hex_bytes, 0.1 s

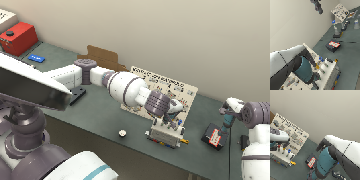R 439 646 414, 0 100 0, 34 0 94, 59, tips 22 3 153, 21 113 155, 9 54 93. L 268 808 513, 5 100 4, -77 6 -64, 14, tips 21 -34 153, 23 -84 156, 9 -54 92. Camera 1063, 8 76 65, 99 -11 0

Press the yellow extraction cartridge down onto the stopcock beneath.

8007FF8008008008008088008008008008008008008008008007FE7F6800800800DFD800800800800800800800800800
